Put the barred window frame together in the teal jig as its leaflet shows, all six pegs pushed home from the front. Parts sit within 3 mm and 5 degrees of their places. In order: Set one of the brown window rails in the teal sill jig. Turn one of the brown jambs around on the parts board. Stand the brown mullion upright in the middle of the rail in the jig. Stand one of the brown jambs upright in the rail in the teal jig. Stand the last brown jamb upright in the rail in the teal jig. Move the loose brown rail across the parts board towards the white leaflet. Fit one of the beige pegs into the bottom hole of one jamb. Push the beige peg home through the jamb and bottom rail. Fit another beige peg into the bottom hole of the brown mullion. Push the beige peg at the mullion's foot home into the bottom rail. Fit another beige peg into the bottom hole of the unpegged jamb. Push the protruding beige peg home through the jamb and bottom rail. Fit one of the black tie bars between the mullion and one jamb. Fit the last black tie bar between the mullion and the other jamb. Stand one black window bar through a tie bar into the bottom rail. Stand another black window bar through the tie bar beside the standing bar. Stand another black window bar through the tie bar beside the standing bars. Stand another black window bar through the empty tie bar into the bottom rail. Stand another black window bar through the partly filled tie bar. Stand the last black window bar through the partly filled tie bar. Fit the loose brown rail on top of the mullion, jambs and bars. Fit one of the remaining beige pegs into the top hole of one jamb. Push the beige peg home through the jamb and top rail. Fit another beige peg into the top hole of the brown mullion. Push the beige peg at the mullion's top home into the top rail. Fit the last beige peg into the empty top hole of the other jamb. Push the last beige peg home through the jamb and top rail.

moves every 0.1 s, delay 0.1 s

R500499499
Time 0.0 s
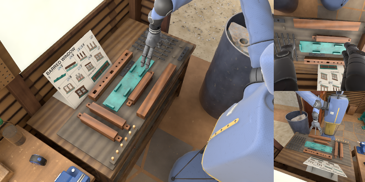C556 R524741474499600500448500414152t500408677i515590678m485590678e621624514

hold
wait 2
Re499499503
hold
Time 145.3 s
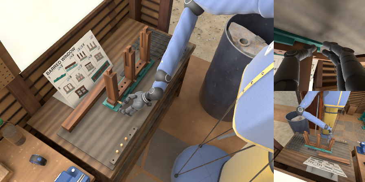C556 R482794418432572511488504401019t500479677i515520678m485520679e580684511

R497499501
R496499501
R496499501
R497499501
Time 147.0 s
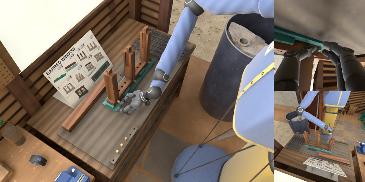C556 R480794420432572511488504401019t500478676i515520678m485520679e580684511

R514499491
R513499491
R509499494
R503499497
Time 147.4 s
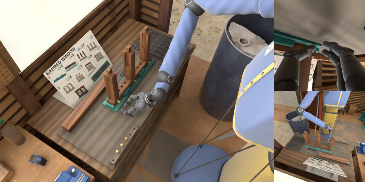C556 R486794416432573511489504401019t500478676i515520678m485520679e581685511

hold
hold
R502488502498501500500t500496500i500505500m500504499
R504475505496501499500t500495500i500506500m500506499e516493516
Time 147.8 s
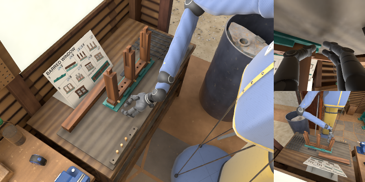C556 R486793416432573510488503401020t500478676i515520678m485520678e581685511

R505461509494502498500m500505500
R506450512492503498500
R507442515490503497500e537489527
R507438517489504497500e531484525
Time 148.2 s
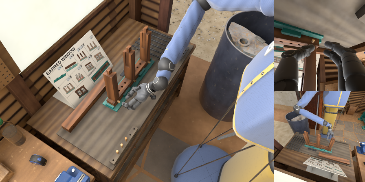C556 R488775421434575505485493401030t500473676i515525678m485525678e591682520

R505438519488504496500e522478523
R503439520488505496500e514471523
R501439523487506495500e510464523
R500440524487506495500e510460523
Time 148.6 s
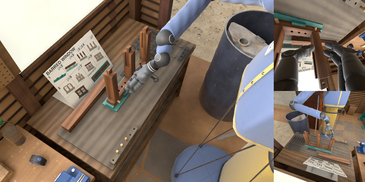C556 R490749429437578495478476406030t500473676i515526678m485525678e602673530

R497441526486506495500e512459522
R493442530485507495500e515460520
R487448535484509495500e519464519
R480454539483510495500
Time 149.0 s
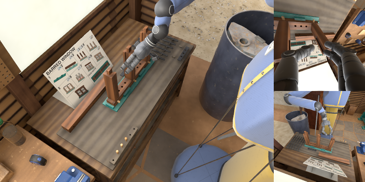C556 R488724442441579484466458416030t500473676i515526678m485525678e607656539

R471467543483511496500
R464481546483512496500
R465500549483513495500
R469515550483513494500e509505501
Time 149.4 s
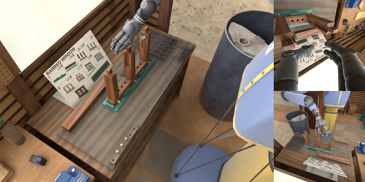C556 R475712462443578474450442436030t500473676i515526678m485525678e614648544

R479528549483513492500
R489536547484513490500
R499544544486512489500
R506547540487512488500
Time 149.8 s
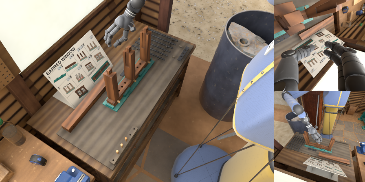C556 R467726484448578464431437464030t500473676i515526678m485525678e616651543

R511549536488511486500
R514550533489510486500e493512494
R516551531490509486500e490511493
R518551530492509486500
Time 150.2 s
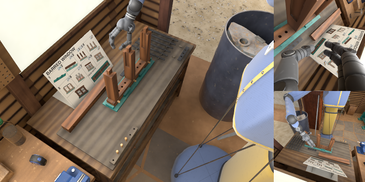C556 R473749500458580457415449487030t500473676i515526678m485525678e616657541

R521551528493508485500
R521550524493507486500
R515546515495506488500
R508542505497504491500
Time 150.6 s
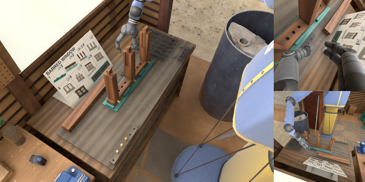C556 R481772512470582451406467502030t500473676i515526678m485525678e610664537

R502531496499503495500
R499519492
R499507494
R500500498
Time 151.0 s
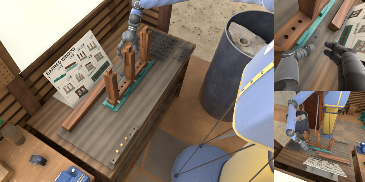C556 R482785511473582449404473507030t500473676i515526678m485525678e604670532

hold
hold
hold
hold
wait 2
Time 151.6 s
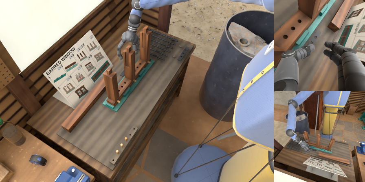C556 R482785511473582450404473506030t500473676i515526678m485525678e604670532

hold
R501498499
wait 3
R499505495
R497512491
R495518487e485509490
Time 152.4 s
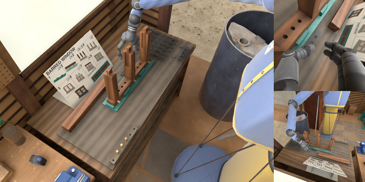C556 R482786510473582450404473506030t500473676i515526678m485525678e603671531

R494521485e483510489
R495517487
R497511490500500500500
R499505494
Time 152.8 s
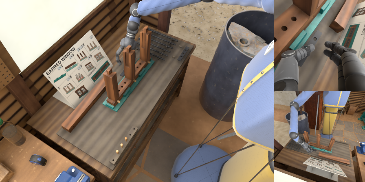C556 R479794505474582450404473506030t500473676i515526678m485525678e599675528

hold
hold
hold
hold
R501500499
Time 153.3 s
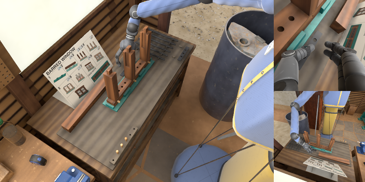C556 R479796504474582450404473506030t500473676i515526678m485525678e598676527

R501501499
R500501499
R500501499
R501501498
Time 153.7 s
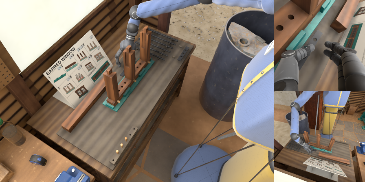C556 R479797504474582450404473506030t500473676i515526678m485525678e597676526

R501501498
R501498499
hold
R500498498
hold
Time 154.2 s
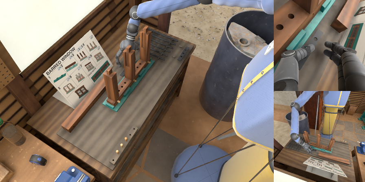C556 R479798504474582450404473506030t500473676i515526678m485525678e597676526

hold
hold
R499498499
R494498499
R488498499
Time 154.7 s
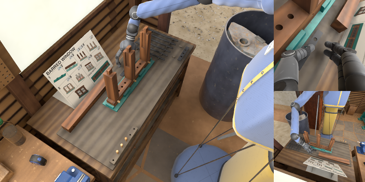C556 R479798504474582450404473506030t500473676i515526678m485525678e597676526

R485498499
R483499500
R483499500t500503500
R484499500
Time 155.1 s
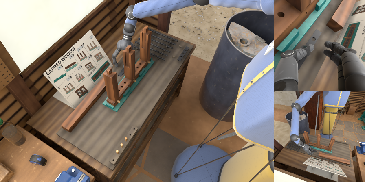C556 R473797505474582449404474506032t500471677i515526678m485525678e590676523

R486499499t500502500
R486498500t500502500
R485498500t500502500
R487498500
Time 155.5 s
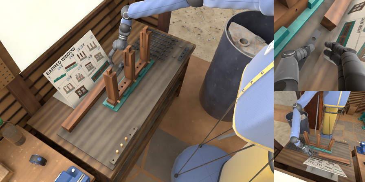C556 R466797505474582449404474506031t500472677i515526678m485525678e582675518

R493498499t500502499
hold
hold
hold
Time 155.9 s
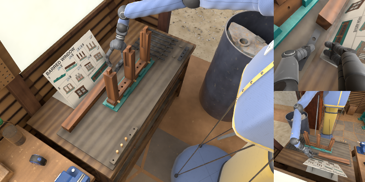C556 R462797505474582449404473506029t500474676i515526678m485525678e577675516

R501497498t500499500
R502492498
R504484498
R503474499
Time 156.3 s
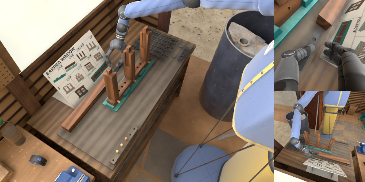C556 R462796505474582450404473506029t500474676i515526678m485525678e578675516

R500466498
R499455499
R499447498e506477516
R500447498
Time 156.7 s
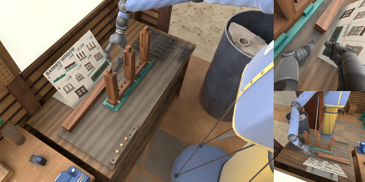C556 R462782505473582450404473507030t500473676i515526678m485525678e584670523

R501453498
R501465499
R501477499
R500488498
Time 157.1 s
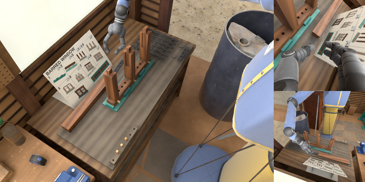C556 R462763505473583450404473507030t500473676i515526678m485525678e589661530

R500495498
hold
hold
Rt500499500m500501500
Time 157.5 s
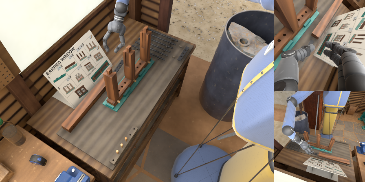C556 R462760505474582450404473506030t500473676i515526678m485525678e589660530

Rt500490504i500509503m500510503
Rt500473507i500526505m500526505
Rt500450503i500548503m500548503
Rt500448497i500549498m500549498
Rt500463494i500534496
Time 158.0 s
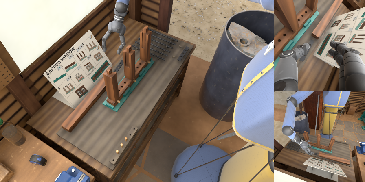C556 R462760505474582450404473506085t500445683i515552684m485552684e589660530

Rt500483495i500520495m500520495
Rt500494497
hold
Rt500503499i500497499m500497499
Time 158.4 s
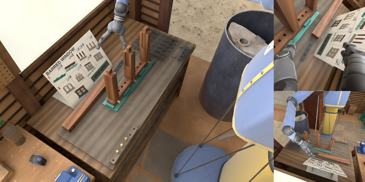C556 R462760505474582450404473506152t500409677i515588679m485589679e589660530

Rt500512500i500488500m500489500
Rt500513500i500488500m500489500
Rt500511500i500489500m500489500
Rt500507500i500489500m500489500
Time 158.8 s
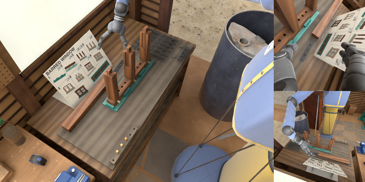C556 R462760505474582450404473506137t500419677i515578678m485580679e589660530

Rt500506500i500489500m500489500
Rt500505500i500489500m500489500
Rt500506500i500489500m500489500
Rt500507500i500489500m500489500
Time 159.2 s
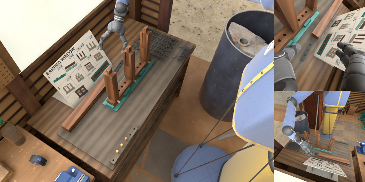C556 R462760505474582450404473506115t500428677i515565678m485566679e589660530

Rt500508500i500488500m500489500
Rt500509500i500488500m500489500
Rt500509500i500488495m500489497
Rt500509500i500488489m500488492
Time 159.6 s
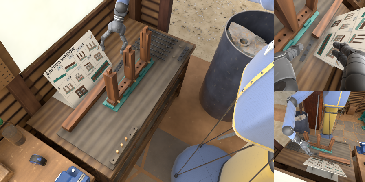C556 R462760505474582450404473506092t500437677i515551678m485553678e589660530

Rt500509500i500487483m500488486
Rt500509500i500489487m500488485
Rt500511492i500491493m500490490
Rt500512487i500497498m500497495
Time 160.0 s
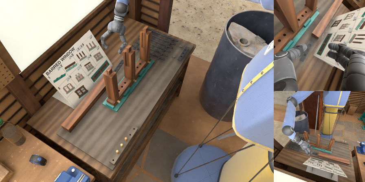C556 R462760505474582450404473506064t500449677i515533662m485536665e589660530

Rt500512484i500497500m500497499
Rt500511489m500497500
Rt500508496i500499500m500499500
Rt500497504i500498499m500498499
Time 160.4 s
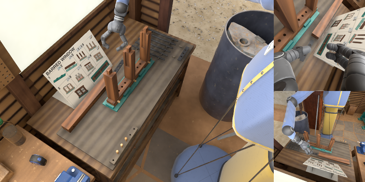C556 R462760505474582450404473506042t500465660i515529660m485530660e589660530

Rt500495503i500500499m500499500
Rt500500498
Rt500504496
Rt500504497i500500501
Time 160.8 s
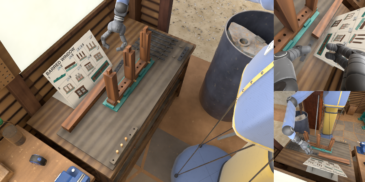C556 R462760505474582450404473506042t500464662i515528659m485529660e589660530

Rt500503499
R501499499501500499500t500503499i500499500m500499500
R503502499503502497500t500502500i500500499m500500501
R504507498505505494500i500501500m500501500
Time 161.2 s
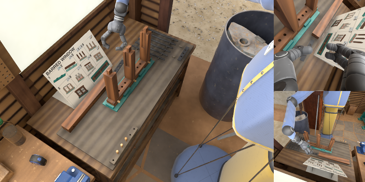C556 R462760505474583451404474507037t500469659i515528660m485528660e589660530

R507513498509508490500i500501500m500501500
R508517498512511487500
R509521498515514486500
R510524499517516486500
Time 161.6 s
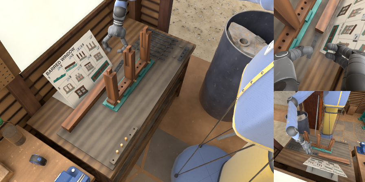C556 R465767506482592466402488518037t500470659i515529660m485529660e586660529

R511525499518516486500m500499500e475501484
R510524499518516487500
R508526499515513490500
R506530499511509494500
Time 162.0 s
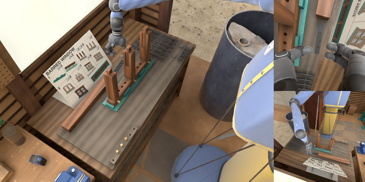C556 R470779506496600492408499539037t500470659i515529660m485528660e577661523

R504526499507504497500
R502517499503501499500
R501508499
hold
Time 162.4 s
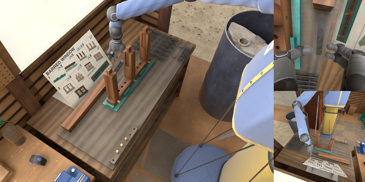C556 R471789507500600500410500544036t500470659i515529660m485528660e572666517

hold
R501498498
hold
hold
hold
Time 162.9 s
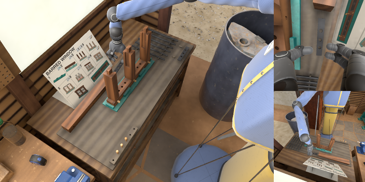C556 R471790507500600500410500544036t500470659i515529660m485528660e572666517

R500506499500501500500
R500515499
R500521499
R500522499
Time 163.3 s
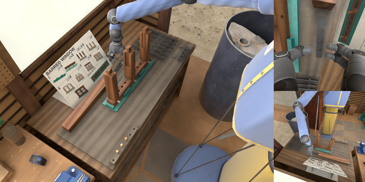C556 R471795507500600500411500545036t500470659i515529660m485528660e571668515

R501519499
R501514499
R501506499
hold
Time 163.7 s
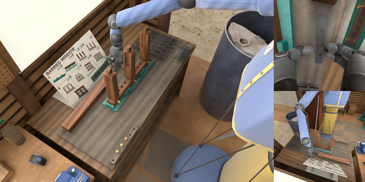C556 R471803507500600500411500545036t500470659i515529660m485528660e570672512

hold
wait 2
R500499499
R500500499
R501501499
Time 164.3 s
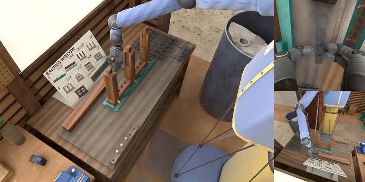C556 R471803507500600500411500545036t500470659i515529660m485528660e570673511

R501501499
R501501499
R501501499
R501501499
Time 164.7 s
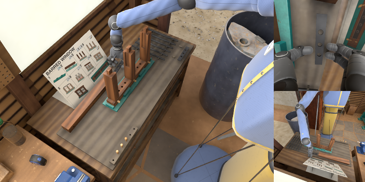C556 R471804507500600500411500545036t500470659i515529660m485528660e570673511

R501501499
R501501498m500501500
R501498499
hold
hold
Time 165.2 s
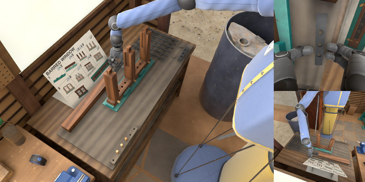C556 R471805507500600500411500545036t500470659i515529660m485528660e570674511

hold
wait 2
R501497498500501500500t500505499i500495500m500495500
R501496497t500505500
Rm500495500
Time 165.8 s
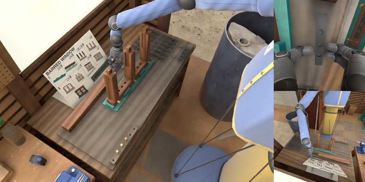C556 R471805507500600500411500546035t500471659i515528660m485528660e570674511

Rt500503500i500495500m500495500
Rm500495500
Rt500503500i500495500m500495500
Rt500503500i500495500m500500501
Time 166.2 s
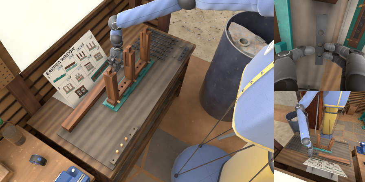C556 R471804507500600500411500546024t500476659i515522660m485521660e570674511

Rt500504500i500495500m500501500
R501498499t500504500i500501500
Rt500501499i500498499m500497499
Rt500505496i500494497m500493497
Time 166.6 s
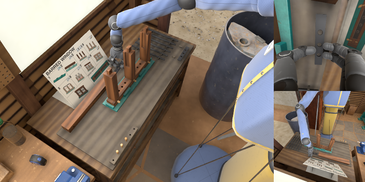C556 R471804507500600500411500546019t500479659i515520660m485521660e570674511

Rt500509494i500490495m500490496
Rt500511494i500490495
Rt500512493i500489495m500490496
R500497499
R500491499
R500483498500499500500
R499471497501495500500
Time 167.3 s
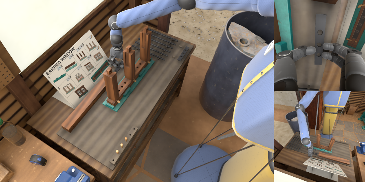C556 R471803507500600500411500546018t500478659i515519660m485519660e570673511

R497463495501489500500
R493463493500481500500
R491468492500474500500
R489470491501470500500
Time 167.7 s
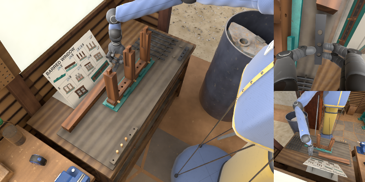C556 R469790505500600501405499530018t500478659i515519660m485519660e570666516

R490469490501470500500e485478500
R491469489501470499500e485476499
R491468490501470499500e485478498
R491468489501471499500e486479497
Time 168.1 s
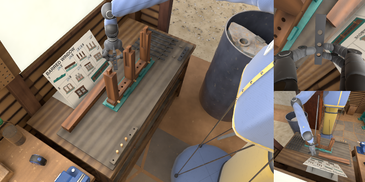C556 R465777502499600502401499485018t500478659i515519660m485519660e566656517

R491468489501471499500e487479497
R491468488500470499500e484471497
R492468488500470499500e482465497
R491466487501470498500e482465494
